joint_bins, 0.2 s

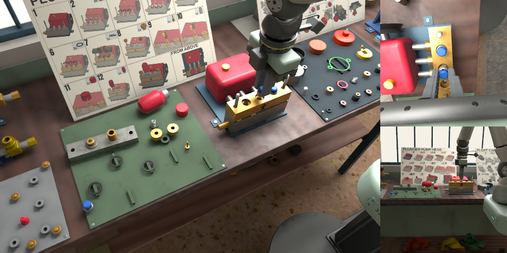R joints 33 19 -35 125 16 40 -79, 212 -355 113, 0 0 -100, 0 100 0, 16. Torso joints 532. Camera 587 5 621, -28 -53 -80, -89 45 1

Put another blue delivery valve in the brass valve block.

129 130 129 129 130 126 126 30 128
